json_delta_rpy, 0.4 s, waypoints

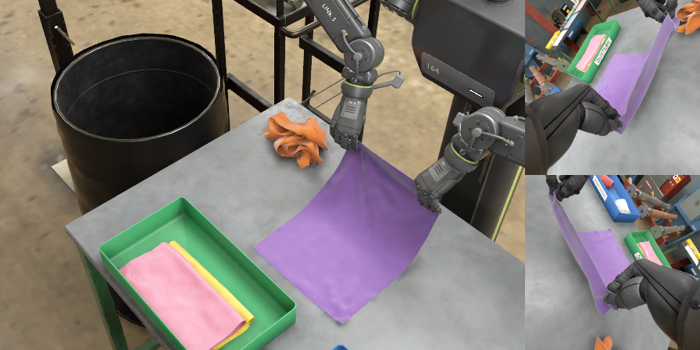R 370 -67 978, -17 -8 -98, 88 43 -18, 0, tips 11 34 105, 18 44 106, 3 41 107, -11 38 103, -23 40 92. L 371 150 977, -17 9 -98, -88 43 19, 0, tips 12 -33 105, 17 -43 106, 4 -40 106, -10 -38 102, -23 -40 92. Base. Camera 1194 598 1975, -45 -53 -72, -75 66 -1

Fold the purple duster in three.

{"right": {"position": {"x": -18.4, "y": 0.1, "z": -20.0}, "rotation": {"roll": -1.9, "pitch": 4.5, "yaw": 0.0}, "grip": 0.01, "thumb": {"thumb_x": 3.0, "thumb_y": 19.7, "thumb_z": -8.0}, "index": {"index_x": -1.1, "index_y": -12.6, "index_z": -5.1}, "middle": {"middle_x": 1.3, "middle_y": -7.1, "middle_z": -3.9}, "ring": {"ring_x": 0.0, "ring_y": 0.4, "ring_z": 0.0}, "little": {"little_x": -0.2, "little_y": 0.8, "little_z": 0.0}}, "left": {"position": {"x": -18.4, "y": 0.1, "z": -20.0}, "rotation": {"roll": 2.2, "pitch": 4.7, "yaw": 0.1}, "thumb": {"thumb_x": 1.7, "thumb_y": -17.8, "thumb_z": -7.3}, "index": {"index_x": -0.6, "index_y": 10.9, "index_z": -3.9}, "middle": {"middle_x": 0.4, "middle_y": 5.3, "middle_z": -2.9}, "ring": {"ring_x": -0.4, "ring_y": -0.5, "ring_z": -0.1}, "little": {"little_x": -0.4, "little_y": -0.8, "little_z": 0.0}}}
